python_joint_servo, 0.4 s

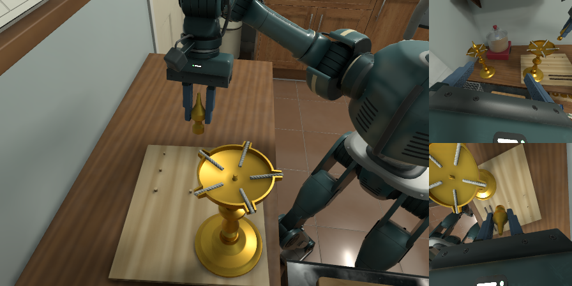R joints 128 47 -102 88 -65 96 2, 486 -238 304, 16 12 -98, 64 -77 1, 29. L joints 80 63 -16 131 -93 87 13, 385 218 419, 82 -44 -37, -56 -74 -37, 110. Torso joints 318. Base. Camera 740 126 667, -45 -55 -70, -79 62 1
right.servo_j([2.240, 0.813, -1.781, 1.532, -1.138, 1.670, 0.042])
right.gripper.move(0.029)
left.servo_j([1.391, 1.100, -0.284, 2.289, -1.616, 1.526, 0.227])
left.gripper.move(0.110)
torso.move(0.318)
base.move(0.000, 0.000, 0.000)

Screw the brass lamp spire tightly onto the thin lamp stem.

right.servo_j([2.168, 0.471, -1.668, 1.174, -1.077, 1.872, -0.670])
right.gripper.move(0.000)
left.servo_j([1.388, 1.101, -0.282, 2.291, -1.615, 1.524, 0.227])
